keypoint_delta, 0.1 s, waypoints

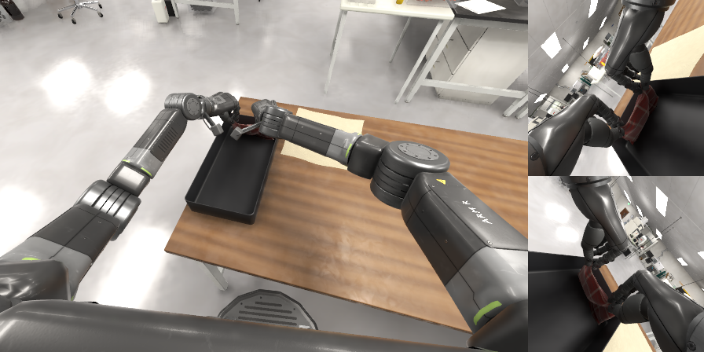R -6 533 591, 7 93 36, -33 -31 89, 0, tips 16 41 125, 22 54 127, 5 55 125, -13 47 122, -28 49 109. L -106 532 616, 10 93 35, -70 32 -64, 0, tips 17 -41 125, 22 -54 127, 7 -52 126, -12 -47 122, -27 -49 110. Base. Head 6 54. Camera 649, 0 82 58, 100 0 0

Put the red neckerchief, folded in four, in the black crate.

R500506495499503491496501499t505541476i496474487m500489495r500501500l500500500 L498506496499502493499503494t504459476i496528486m498512494r500500500l500500500 B500500500
